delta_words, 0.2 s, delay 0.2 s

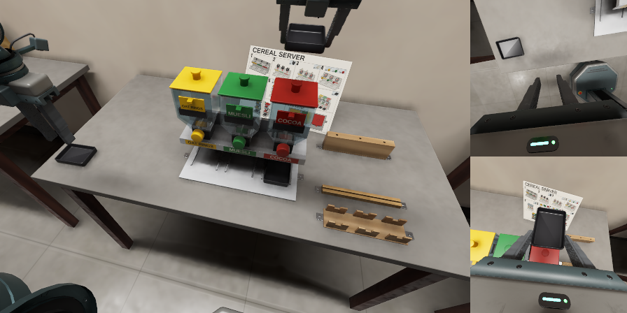R 153 195 517, 15 80 59, 97 -1 -23, 83. L -443 395 419, 1 100 0, 97 -1 -23, 43. Base. Camera 633, 0 75 66, 100 0 0

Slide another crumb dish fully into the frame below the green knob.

R right 1 down 1 away 1 tipaway 0 close 10 L right 1 away 1 tipaway 0 B413546501
